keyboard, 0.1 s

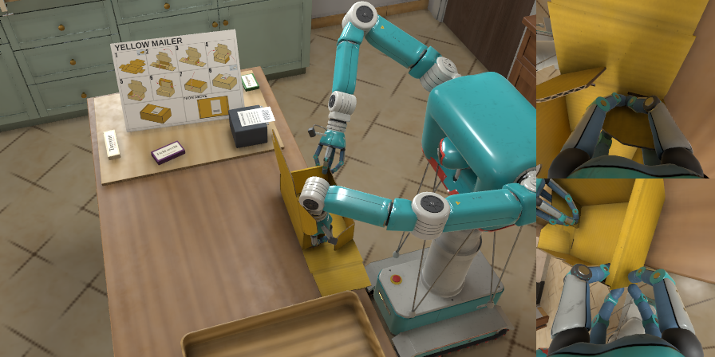R 160 1279 1214, -23 73 -64, 25 69 69, 28, tips 0 -28 123, 14 0 120, 0 14 121, -12 0 121. L 121 1306 967, 10 99 6, -32 9 -94, 0, tips 0 6 122, 7 0 123, 0 -8 122, -8 0 122. Base. Camera 1329, -1 73 68, 100 2 0

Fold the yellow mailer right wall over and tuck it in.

R> x15 L> x1
